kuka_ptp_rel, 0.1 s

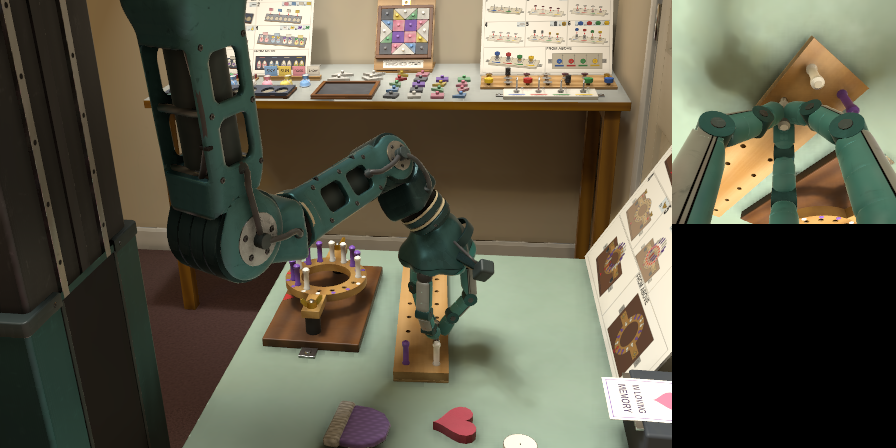R joints -63 -4 99 -32 -70 -124, 272 259 51, 0 0 -100, -98 -21 0, 1, tips 0 -9 152, 7 4 153, -8 5 153. Torso joints 805. Base. Camera 336 -643 595, -19 90 -40, 98 19 -5

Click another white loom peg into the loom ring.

PTP_REL {A1 -2.98, A2 0.17, A3 1.86, A4 -1.14, A5 -3.87, A6 2.26}
GRIP(4.1)
